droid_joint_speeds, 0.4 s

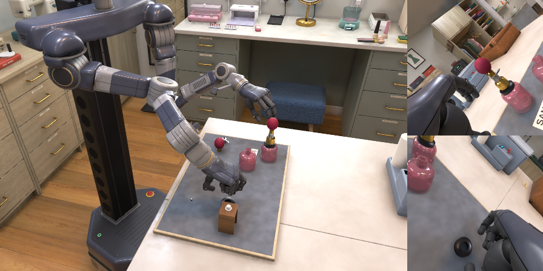R joints -31 75 80 66 -38 -82 -70, 636 -141 69, -4 1 -100, 81 58 -2, 33, tips 16 14 109, 15 80 111, 6 44 74, -10 40 66, -22 39 60. L joints -23 19 38 111 19 -62 -38, 575 212 125, 57 1 -82, -79 27 -54, 60, tips 15 -9 125, 24 -84 126, 6 -84 125, -10 -40 66, -21 -39 60. Torso joints 577. Base. Camera 1031 -755 767, -50 66 -56, 80 60 -1

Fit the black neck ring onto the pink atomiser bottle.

[0.12, -0.04, -0.03, -0.27, 0.10, 0.04, -0.22, 0.65, 0.000, 0.000, 0.000, 0.000, 0.000, 0.000, 0.000, 0.000, 0.000, 0.000, 0.000, 0.000, 0.000, 0.000, 0.000, 0.00, 0.00, 0.00, 0.00, 0.00, 0.00, 0.00, 0.38, 0.000, 0.000, 0.000, 0.000, 0.000, 0.000, 0.000, 0.000, 0.000, 0.000, 0.000, 0.000, 0.000, 0.000, 0.000, 0.000, 0.000, 0.000, 0.000]
